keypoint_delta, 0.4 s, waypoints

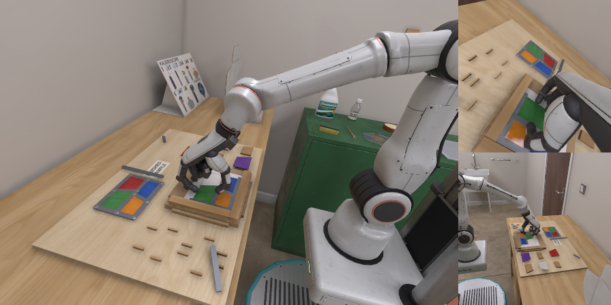R -13 440 504, 23 97 -6, -94 24 23, 32, tips 21 31 161, 22 105 162, 9 63 90, -14 60 81, -32 59 73. Base. Camera 484, 6 51 86, 99 -12 0

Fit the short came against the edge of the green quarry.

R494483501504499499496501501t501498500i500499500m500498510r499500505l502496505 B500500500
